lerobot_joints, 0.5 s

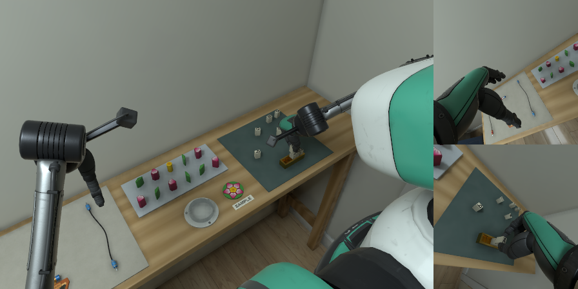R joints 102 56 -124 120 42 -75 88, 449 -252 72, -8 -24 -97, 97 -24 -2, 4, tips 15 32 124, 16 58 125, 6 45 63, -10 43 56, -22 42 50. L joints 44 54 -15 118 54 -98 31, 482 290 289, 0 0 -100, -100 0 0, 96, tips 15 12 123, 21 -106 124, 4 -106 125, -13 -107 122, -28 -104 102. Torso joints 328. Base. Camera 20 293 763, 59 -38 -71, -57 -82 -4
{"right_j1.pos": 102.2, "right_j2.pos": 55.5, "right_j3.pos": -124.2, "right_j4.pos": 120.0, "right_j5.pos": 41.8, "right_j6.pos": -75.0, "right_j7.pos": 88.0, "right_grip.pos": 4, "right_thumb_x.pos": 15.5, "right_thumb_y.pos": 32.4, "right_thumb_z.pos": 124.1, "right_index_x.pos": 16.3, "right_index_y.pos": 58.3, "right_index_z.pos": 125.5, "right_middle_x.pos": 6.3, "right_middle_y.pos": 44.8, "right_middle_z.pos": 62.7, "right_ring_x.pos": -10.1, "right_ring_y.pos": 42.9, "right_ring_z.pos": 56.0, "right_little_x.pos": -21.9, "right_little_y.pos": 41.7, "right_little_z.pos": 50.5, "left_j1.pos": 43.8, "left_j2.pos": 54.0, "left_j3.pos": -14.9, "left_j4.pos": 117.5, "left_j5.pos": 53.8, "left_j6.pos": -98.5, "left_j7.pos": 31.0, "left_grip.pos": 100, "left_thumb_x.pos": 15.1, "left_thumb_y.pos": 12.0, "left_thumb_z.pos": 123.1, "left_index_x.pos": 21.1, "left_index_y.pos": -105.7, "left_index_z.pos": 124.2, "left_middle_x.pos": 4.0, "left_middle_y.pos": -106.2, "left_middle_z.pos": 125.3, "left_ring_x.pos": -12.5, "left_ring_y.pos": -106.9, "left_ring_z.pos": 121.5, "left_little_x.pos": -28.1, "left_little_y.pos": -104.4, "left_little_z.pos": 102.2, "t1.pos": 328.5, "forward.pos": 0.0, "left.pos": 0.0, "turn_left.pos": 0.0}

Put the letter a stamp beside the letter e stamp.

{"right_j1.pos": 100.9, "right_j2.pos": 59.2, "right_j3.pos": -123.9, "right_j4.pos": 122.0, "right_j5.pos": 37.3, "right_j6.pos": -67.7, "right_j7.pos": 79.1, "right_grip.pos": 0, "right_thumb_x.pos": 17.0, "right_thumb_y.pos": 44.5, "right_thumb_z.pos": 120.8, "right_index_x.pos": 17.9, "right_index_y.pos": 45.7, "right_index_z.pos": 121.0, "right_middle_x.pos": 6.3, "right_middle_y.pos": 44.9, "right_middle_z.pos": 62.7, "right_ring_x.pos": -10.2, "right_ring_y.pos": 43.1, "right_ring_z.pos": 55.9, "right_little_x.pos": -21.5, "right_little_y.pos": 41.7, "right_little_z.pos": 50.4, "left_j1.pos": 43.6, "left_j2.pos": 54.0, "left_j3.pos": -15.0, "left_j4.pos": 117.6, "left_j5.pos": 53.7, "left_j6.pos": -98.3, "left_j7.pos": 31.0, "left_grip.pos": 100, "left_thumb_x.pos": 15.1, "left_thumb_y.pos": 12.0, "left_thumb_z.pos": 123.1, "left_index_x.pos": 21.1, "left_index_y.pos": -105.7, "left_index_z.pos": 124.2, "left_middle_x.pos": 4.0, "left_middle_y.pos": -106.2, "left_middle_z.pos": 125.3, "left_ring_x.pos": -12.5, "left_ring_y.pos": -106.9, "left_ring_z.pos": 121.5, "left_little_x.pos": -28.1, "left_little_y.pos": -104.4, "left_little_z.pos": 102.2, "t1.pos": 329.8, "forward.pos": 0.0, "left.pos": 0.0, "turn_left.pos": 0.0}
